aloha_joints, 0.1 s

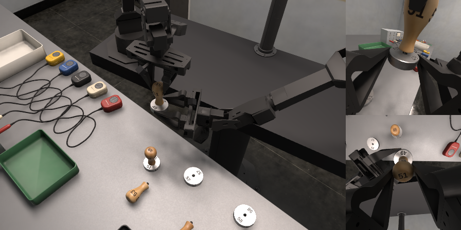R joints 49 23 59 -1 97 -137, 374 -117 249, 2 0 -100, 9 -100 0, 33. L joints 58 37 91 162 41 13, 377 -114 178, 35 -94 1, -94 -35 -1, 49. Camera 796 194 756, -54 -35 -76, -53 85 -1
[1.011, 0.649, 1.595, 2.826, 0.710, 0.232, 0.74, 0.851, 0.403, 1.032, -0.015, 1.690, -2.384, 0.50]

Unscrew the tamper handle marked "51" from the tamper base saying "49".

[1.011, 0.649, 1.595, 2.827, 0.710, 0.237, 0.58, 0.850, 0.403, 1.032, -0.016, 1.689, -2.739, 0.35]
